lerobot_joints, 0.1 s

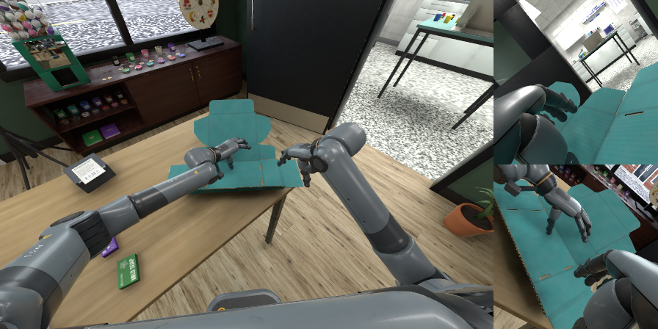R joints 4 34 -12 131 36 -88 8, 480 -202 151, -7 -3 -100, 88 47 -7, 96, tips 17 -13 122, 29 106 123, 6 107 124, -18 107 121. L joints 41 31 -63 78 40 -10 14, 663 -26 45, 32 -36 -88, -58 66 -48, 96, tips 17 11 122, 29 -106 123, 6 -107 125, -18 -107 121. Torso joints 691. Base. Head -6 50. Camera 123 -6 641, 64 -6 -77, -10 -100 0
{"right_j1.pos": 4.2, "right_j2.pos": 33.8, "right_j3.pos": -12.4, "right_j4.pos": 131.3, "right_j5.pos": 36.0, "right_j6.pos": -88.0, "right_j7.pos": 7.6, "right_grip.pos": 100, "right_thumb_x.pos": 17.2, "right_thumb_y.pos": -13.2, "right_thumb_z.pos": 121.6, "right_index_x.pos": 29.1, "right_index_y.pos": 106.2, "right_index_z.pos": 123.4, "right_middle_x.pos": 5.6, "right_middle_y.pos": 107.3, "right_middle_z.pos": 124.4, "right_ring_x.pos": -18.0, "right_ring_y.pos": 107.4, "right_ring_z.pos": 121.3, "left_j1.pos": 41.4, "left_j2.pos": 31.2, "left_j3.pos": -63.0, "left_j4.pos": 77.6, "left_j5.pos": 40.4, "left_j6.pos": -10.1, "left_j7.pos": 13.5, "left_grip.pos": 100, "left_thumb_x.pos": 17.0, "left_thumb_y.pos": 11.3, "left_thumb_z.pos": 122.3, "left_index_x.pos": 29.1, "left_index_y.pos": -106.0, "left_index_z.pos": 123.1, "left_middle_x.pos": 5.6, "left_middle_y.pos": -106.9, "left_middle_z.pos": 125.0, "left_ring_x.pos": -18.0, "left_ring_y.pos": -106.8, "left_ring_z.pos": 121.0, "t1.pos": 691.1, "forward.pos": 0.0, "left.pos": 0.0, "turn_left.pos": 0.0, "pan.pos": -5.6, "tilt.pos": 50.4}

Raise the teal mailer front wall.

{"right_j1.pos": 14.6, "right_j2.pos": 33.2, "right_j3.pos": -14.9, "right_j4.pos": 119.7, "right_j5.pos": 36.8, "right_j6.pos": -90.2, "right_j7.pos": 9.2, "right_grip.pos": 100, "right_thumb_x.pos": 17.1, "right_thumb_y.pos": -13.2, "right_thumb_z.pos": 121.6, "right_index_x.pos": 29.0, "right_index_y.pos": 106.1, "right_index_z.pos": 123.4, "right_middle_x.pos": 5.6, "right_middle_y.pos": 107.4, "right_middle_z.pos": 124.5, "right_ring_x.pos": -18.3, "right_ring_y.pos": 107.2, "right_ring_z.pos": 121.3, "left_j1.pos": 32.0, "left_j2.pos": 24.7, "left_j3.pos": -50.9, "left_j4.pos": 77.8, "left_j5.pos": 28.4, "left_j6.pos": -15.0, "left_j7.pos": 13.9, "left_grip.pos": 96, "left_thumb_x.pos": 21.8, "left_thumb_y.pos": 2.3, "left_thumb_z.pos": 124.7, "left_index_x.pos": 28.9, "left_index_y.pos": -105.3, "left_index_z.pos": 123.3, "left_middle_x.pos": 5.6, "left_middle_y.pos": -107.0, "left_middle_z.pos": 124.9, "left_ring_x.pos": -18.2, "left_ring_y.pos": -106.6, "left_ring_z.pos": 120.7, "t1.pos": 690.6, "forward.pos": 0.0, "left.pos": 0.0, "turn_left.pos": 0.0, "pan.pos": -5.6, "tilt.pos": 50.4}
